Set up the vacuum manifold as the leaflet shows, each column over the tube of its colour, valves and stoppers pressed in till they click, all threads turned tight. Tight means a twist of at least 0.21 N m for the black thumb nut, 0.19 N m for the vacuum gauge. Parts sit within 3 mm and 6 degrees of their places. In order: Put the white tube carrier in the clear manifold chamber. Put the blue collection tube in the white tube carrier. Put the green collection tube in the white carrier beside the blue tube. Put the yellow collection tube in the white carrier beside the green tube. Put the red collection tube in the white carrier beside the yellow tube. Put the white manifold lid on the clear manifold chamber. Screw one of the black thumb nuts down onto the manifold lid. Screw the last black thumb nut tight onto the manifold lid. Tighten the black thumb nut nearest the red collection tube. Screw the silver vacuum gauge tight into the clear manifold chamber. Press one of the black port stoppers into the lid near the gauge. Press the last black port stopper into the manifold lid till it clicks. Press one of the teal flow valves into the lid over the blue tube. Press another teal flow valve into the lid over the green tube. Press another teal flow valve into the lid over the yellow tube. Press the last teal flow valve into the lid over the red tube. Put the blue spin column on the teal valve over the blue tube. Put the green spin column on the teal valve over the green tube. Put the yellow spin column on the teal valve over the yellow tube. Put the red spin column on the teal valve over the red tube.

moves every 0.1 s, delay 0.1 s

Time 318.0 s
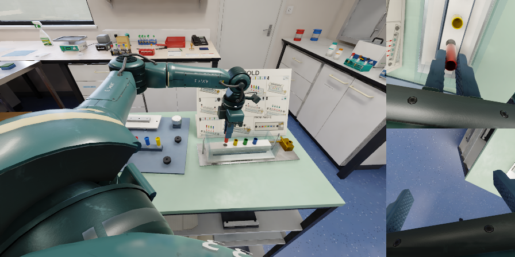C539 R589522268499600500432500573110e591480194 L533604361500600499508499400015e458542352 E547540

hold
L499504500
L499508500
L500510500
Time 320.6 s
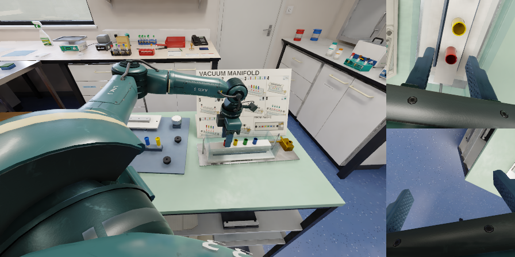C539 R589522268499600500432500573110e591480194 L532611362500600499508499400044e458544352 E547540

L458477518
L453485520500502501500
L451493521
L450500521500501500500
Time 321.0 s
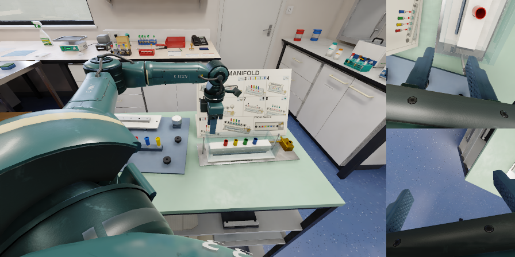C539 R589522268499600500432500573110e591480194 L515601369500600500506500400044e443541349 E547540

L449504522500501500500
L451506521500502500500
L451508521
L449509521500502501500
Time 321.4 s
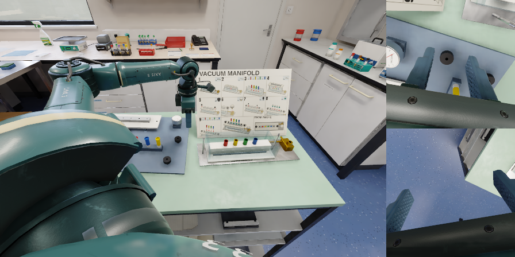C539 R589522268499600500432500573110e591480194 L493602378500600500504500400044e427542342 E547540

L450508521
L450508522500501500500
L450509521500501500500
L450509521500502500500
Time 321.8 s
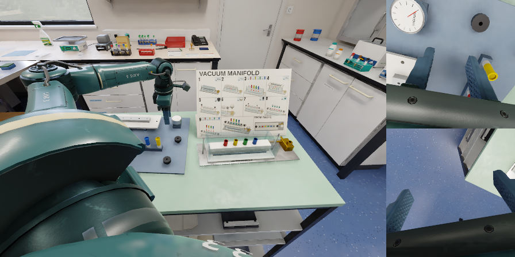C539 R589522268499600500432500573110e591480194 L468606389500600499502499400044e416542334 E547540

L450508521
L450508521501501501500
L450508521501502501500
L451508521500502500500
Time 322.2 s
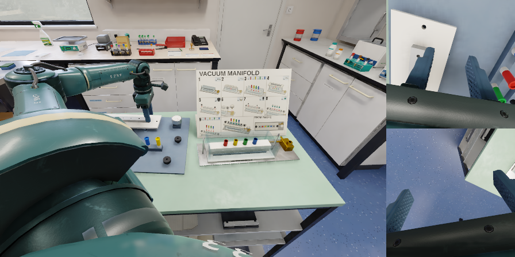C539 R589522268499600500432500573110e591480194 L445610399500600500499500400044e413542332 E547540

L451508521
L453508520500501500500
L461507517501502501500
L473505512
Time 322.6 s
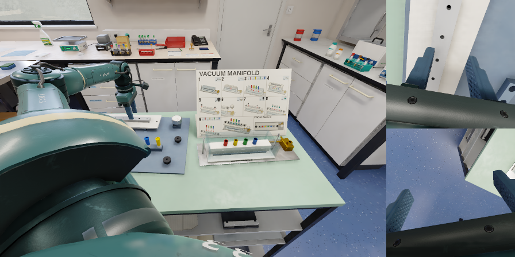C539 R589522268499600500432500573110e591480194 L426613406500600499497499400044e416543334 E547540

L486502506
hold
hold
hold
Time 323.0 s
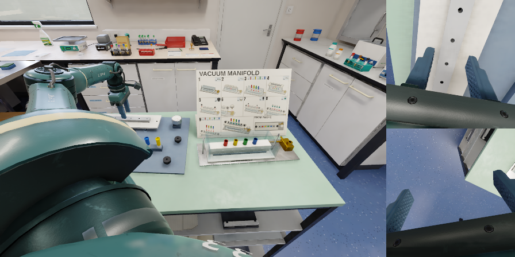C539 R589522268499600500432500573110e591480194 L419614410500600500496500400044e418543336 E547540

L500504501
L499508502
L498509501
L498509501
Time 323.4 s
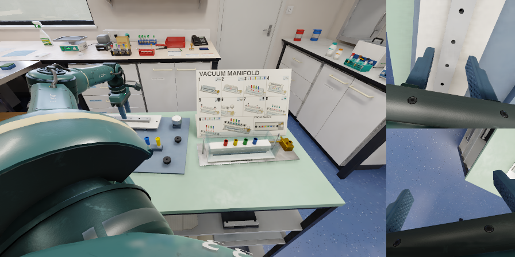C539 R589522268499600500432500573110e591480194 L419616410499600500496500400044e419544337 E547540

L499511500
L500512500
L500510500
L500507500
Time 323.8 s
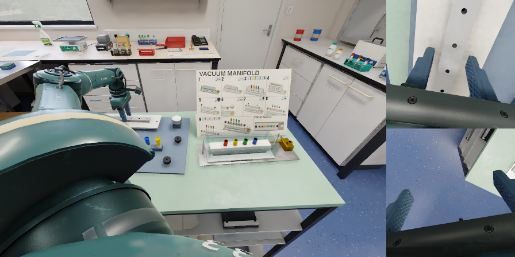C539 R589522268499600500432500573110e591480194 L418621410499600500496500400044e421545338 E547540

hold
hold
hold
L500500500499500500460
L500500500499500500460
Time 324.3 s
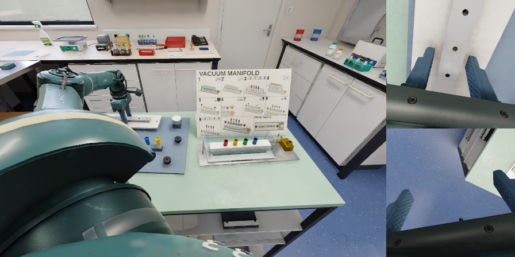C539 R589522268499600500432500573110e591480194 L418622410499600500496500400044e421546338 E547540

L501500500500500500460
hold
hold
hold
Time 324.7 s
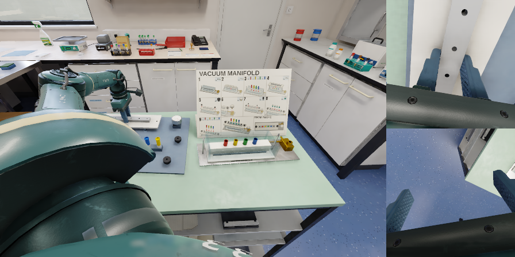C539 R589522268499600500432500573110e591480194 L418622410499600499496499400028e422546338 E547540

L501494499
L502484497
L507476489
L515475476
